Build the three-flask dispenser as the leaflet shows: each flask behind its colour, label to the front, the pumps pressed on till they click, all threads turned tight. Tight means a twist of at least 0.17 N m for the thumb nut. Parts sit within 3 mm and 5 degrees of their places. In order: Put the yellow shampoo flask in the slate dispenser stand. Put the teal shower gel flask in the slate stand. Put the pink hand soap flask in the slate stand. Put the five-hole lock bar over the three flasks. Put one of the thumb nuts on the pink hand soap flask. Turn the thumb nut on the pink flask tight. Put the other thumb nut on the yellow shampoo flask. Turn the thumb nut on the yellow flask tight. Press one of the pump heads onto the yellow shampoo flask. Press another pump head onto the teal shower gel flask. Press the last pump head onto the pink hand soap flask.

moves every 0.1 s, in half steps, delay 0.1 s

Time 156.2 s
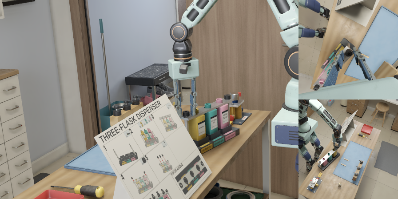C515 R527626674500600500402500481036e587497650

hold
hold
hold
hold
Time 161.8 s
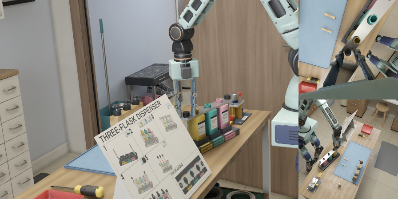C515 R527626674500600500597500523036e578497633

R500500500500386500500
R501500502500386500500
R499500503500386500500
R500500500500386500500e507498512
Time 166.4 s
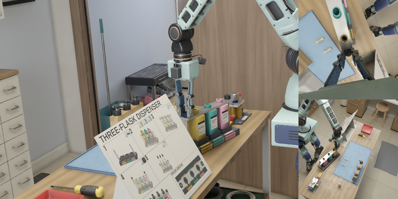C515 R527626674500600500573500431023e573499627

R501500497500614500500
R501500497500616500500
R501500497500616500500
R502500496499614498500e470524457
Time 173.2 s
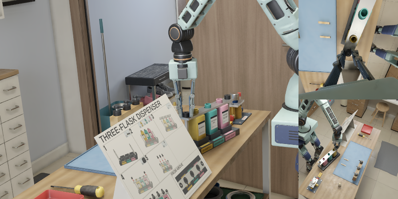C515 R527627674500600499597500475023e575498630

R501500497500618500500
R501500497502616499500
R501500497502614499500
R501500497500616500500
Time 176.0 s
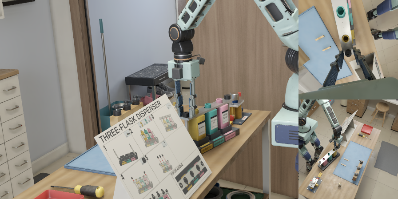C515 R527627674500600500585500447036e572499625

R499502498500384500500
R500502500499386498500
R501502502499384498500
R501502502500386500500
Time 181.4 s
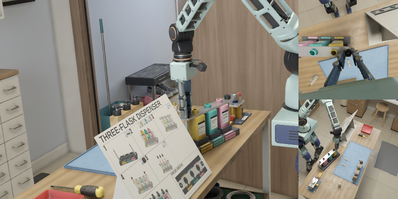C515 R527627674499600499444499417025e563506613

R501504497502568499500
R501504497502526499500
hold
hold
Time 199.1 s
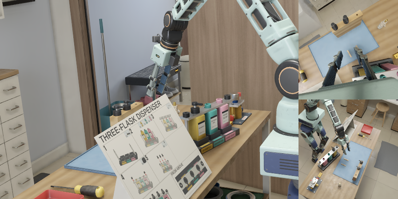C515 R499611702470591529569500572047e561506616

R391512555e435576539
R406526549
R418538542504498502500
R442534532
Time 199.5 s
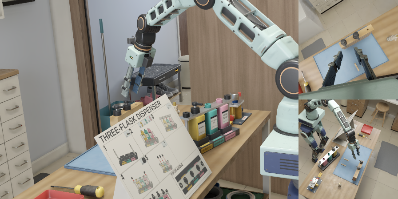C515 R475614713469591529568501573047e546523625

R466524520
R485512509
R498504504502500503500
hold
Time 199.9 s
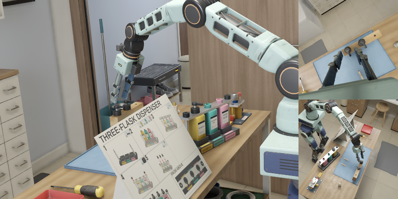C515 R466620718468590529568500574047e541534630

hold
R496510500500498500500
R492520502500494500500
R489532504500492500500
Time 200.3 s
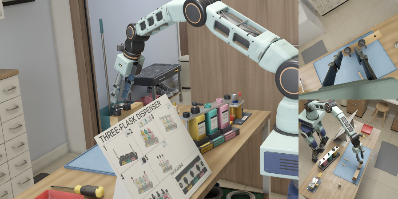C515 R466621718467589530567500574047e541534630

R488540507500494500500
R488542507
R490542506
R491532505
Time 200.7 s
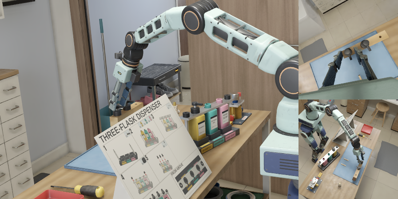C515 R464629719466590528564500577047e540541633

R493520504
hold
R500502500
hold
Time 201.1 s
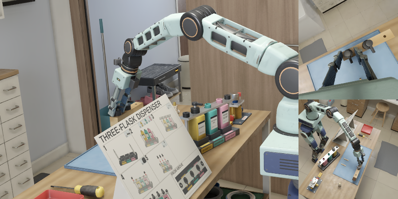C515 R462634720466590528564500577047e539545635

hold
R500500500500500500460
R500500500500500500460
R500500500500500500460
R500500500500500500461
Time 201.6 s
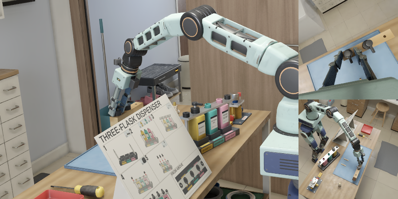C515 R462634720466589529564500577039e539545635

hold
hold
hold
R500494500
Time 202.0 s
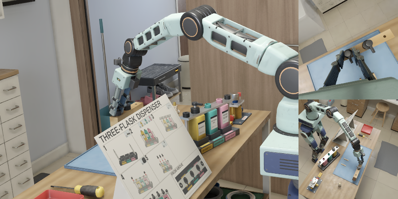C515 R462634720466589529564500577031e539544635

R500484500
R500462500
R500442500
R500424500
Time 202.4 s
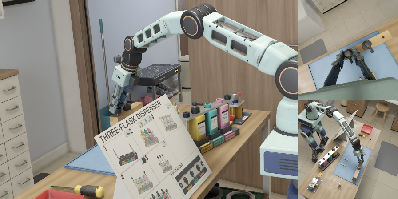C515 R462630720466589529564500577031e539543634

R500412500
R501402502
R504400500500502500500
R519410496500504500500
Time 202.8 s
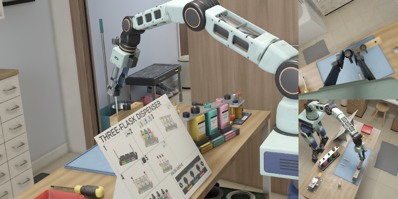C515 R462614720465589529564500577031e541537632

R538424489500506500500
R570450482500510500500
R599476474499510498500
R616492468499510498500
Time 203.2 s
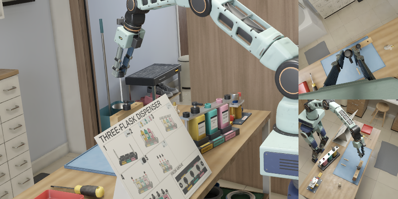C515 R471595718467589531568500573031e547524626

R624496466499512498500
R624500466499512498500
R627502467498510497500
R625502468496510498500
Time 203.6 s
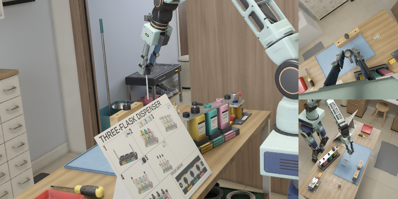C515 R498593711469589534574500567031e562505615

R624502466496512498500
R624502466498512497500
R622500467499510498500
R613500470499510498500
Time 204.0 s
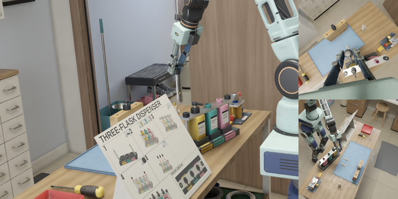C515 R525593703472589536579500561031e576495605

R600502476499510498500
R571502483
R547500489497504499500
R520500495
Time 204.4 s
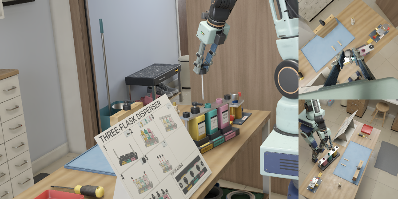C515 R547593698475589538583500556031e586490597

R506502499
hold
hold
R497506499501500497500
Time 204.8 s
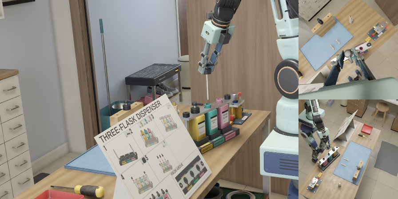C515 R549593697475589537583500555031e587490596

R497516499
R497530499
R497542499
R497550499
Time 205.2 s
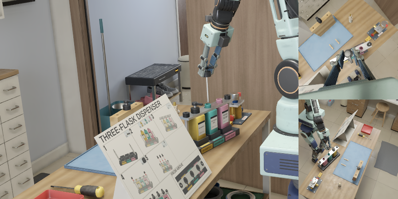C515 R549597697476590537583499555031e586491597

R500556500
R500556500
R502552499
R500544500
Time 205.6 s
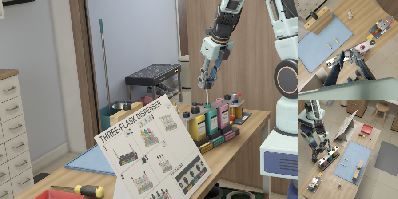C515 R549609697477590538583499555031e583493603

R500538500
R500542500
R501550497e489514525
R502542499e488512523
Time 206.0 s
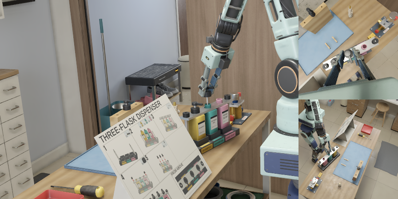C515 R549616697476589539583499555031e583495608

R502534499
hold
hold
R499512498
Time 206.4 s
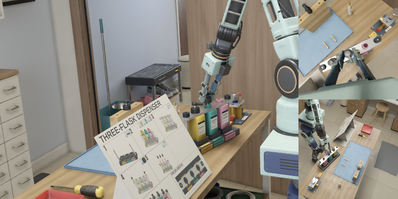C515 R549621697476589538584499555031e582496611

hold
hold
R501514497
R501516497
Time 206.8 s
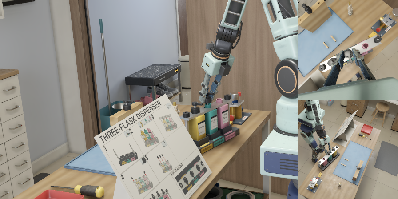C515 R549621697476589538584499555031e582496611

R502522499
R502528499
R501532497
R501534497
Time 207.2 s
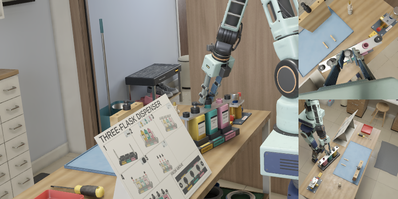C515 R549623697476589539584499555031e582497613

R501534497
R501528497
R501524497497500499500
hold
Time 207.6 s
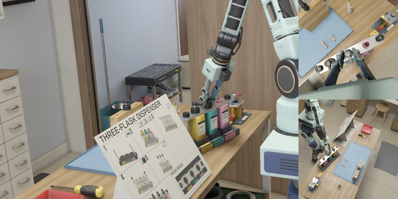C515 R549626697476589539584498555031e583498615

hold
R499516498
R500508500499500498500
R500502500
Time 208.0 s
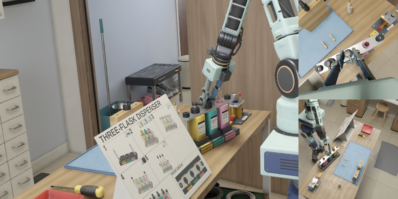C515 R549626697476589539584499555031e583498615

R501496502500500500500
R501494502
hold
hold
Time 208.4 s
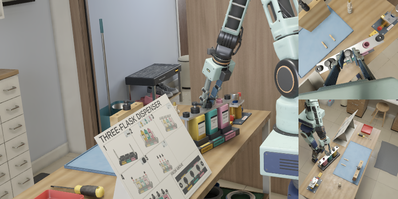C515 R549626697476589539584499555031e583497614

R500496500502500499516
hold
R500498500500500500500
hold
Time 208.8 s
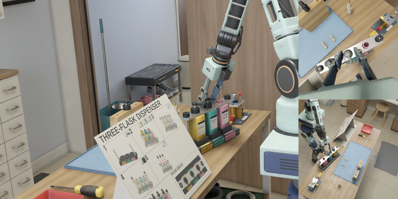C515 R549625697476589540584498555047e583497614

R501496497
R503488494
R504468491
R506446490500498500500
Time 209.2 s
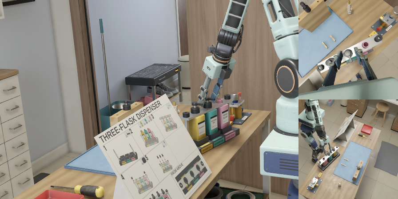C515 R550623696476589539584498555047e583496613

R494434497500496500500
R471434510500494500500
R441452530501492502500
R414478547501492502500
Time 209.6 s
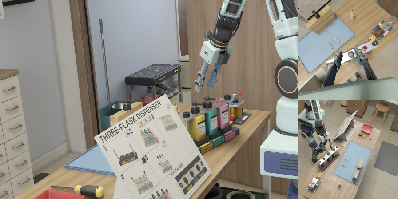C515 R545609697474588539582498558047e583493604

R394494556501490502500
R388500557503490501500
R388500557504490502500
R388502557502490503500
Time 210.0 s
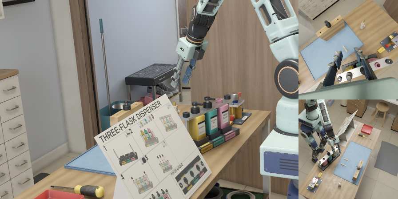C515 R523607709471588538577498564047e573499612

R390510558502490503500
R395520555504492502500
R402530551505492504500
R406538549503490505500
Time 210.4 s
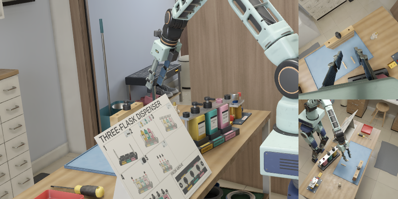C515 R499610721468587536573499569047e560511623

R412540548503492505500
R418540546502492503500
R431534536502494503500
R454524528502496503500
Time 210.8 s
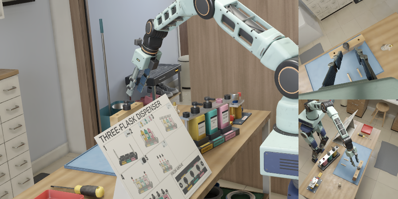C515 R480618731464587534568499573047e550529634

R474512515
hold
hold
hold
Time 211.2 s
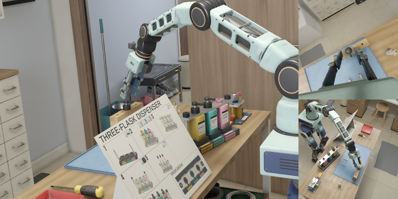C515 R475621734463586534567500574047e546538638

hold
R498510504501496502500
R496518505501494502500
R492530507501494502500
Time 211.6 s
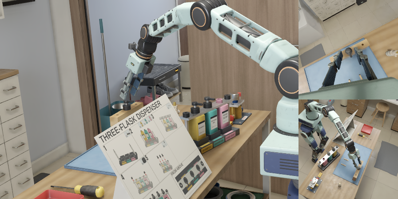C515 R475622734461586534566500576047e547538639

R489536509501494502500
R489542509
R489540509
R492528507
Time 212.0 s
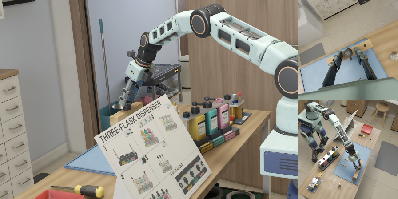C515 R472630736460585533563500578047e547545642

R496518505
R498508504
R498504501
hold
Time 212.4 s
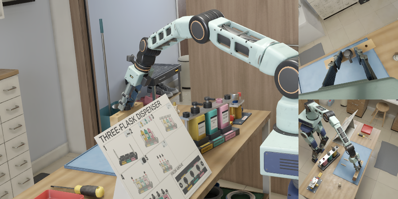C515 R471634737460585533563500577047e546549643

hold
R500498500500500500460
R500500500500500500460
R500500500500500500460
R500500500500500500464
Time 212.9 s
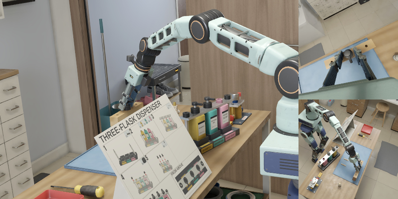C515 R471634737460585533563500577036e546549643

hold
hold
hold
R500492500
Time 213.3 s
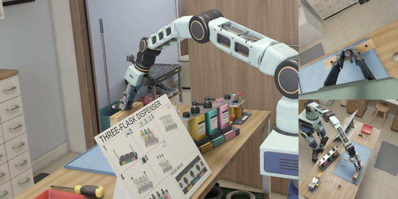C515 R471634737460585533563500577031e546549643

R500482500
R500460500
R500442500
R500422500
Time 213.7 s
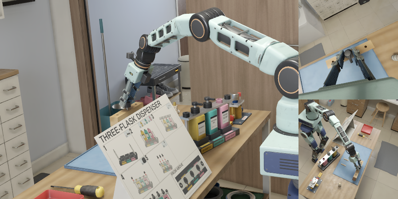C515 R471629737459585533563500577031e546547643

R500408500e499476487
R500400500
R503400498499502498500
R522410494502506499500
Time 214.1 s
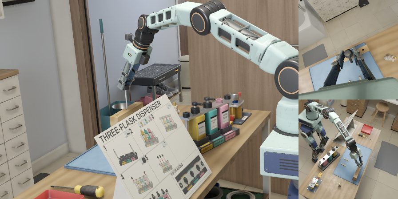C515 R471613737459585533563501578031e547541640

R546428487500508500500
R577454477500508500500
R604482471499510498500
R619496465499510498500
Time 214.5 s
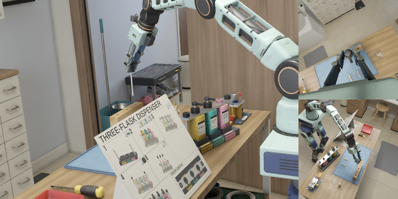C515 R481594734461585536567500574031e552526633

R625498461499510498500
R625500461497510499500
R626502462496512498500
R626502465498512497500
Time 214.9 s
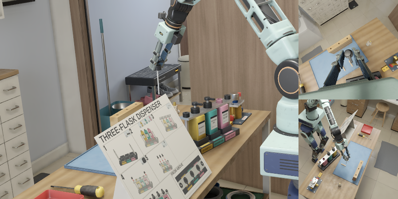C515 R508593726464585539573500568031e566507622

R627502464499510498500
R627502464497510499500
R626502465496510498500
R615500467498510497500
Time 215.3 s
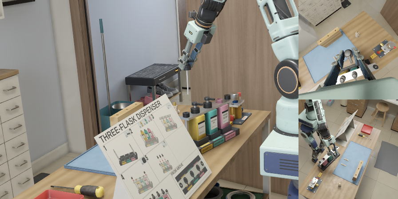C515 R533593719467585542578500563031e580497612

R605500470499510498500
R580500478
R550502487497504499500
R525502495
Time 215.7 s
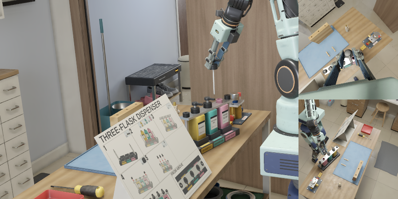C515 R559593711470585544582500557031e589492604

hold
hold
hold
R497508499
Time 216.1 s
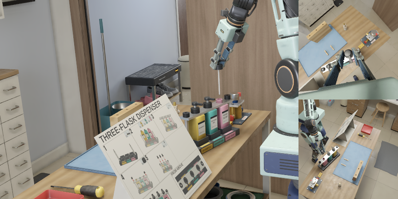C515 R562593711471586543583500556031e590492603

R497518499
R498532501503500501500
R498540501
R500550500
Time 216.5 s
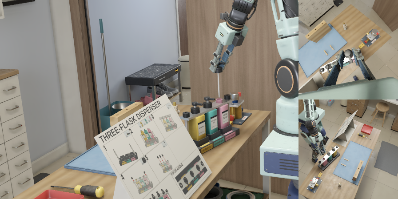C515 R562597711471585544583499556031e589493605

R500556500
R500558500
R499554498500498500500
R500544500
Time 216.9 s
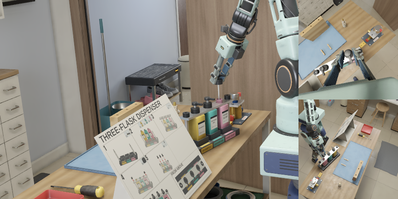C515 R562609711471585544583499556031e589495611

R500536500
R502542499
R500550500
R500544500e498514524
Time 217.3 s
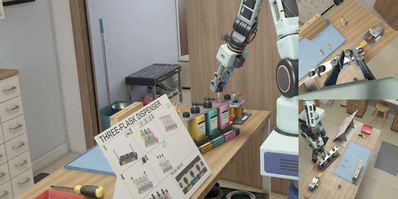C515 R562616711471584545583499556031e591497616

R500534500
R500524500
hold
hold
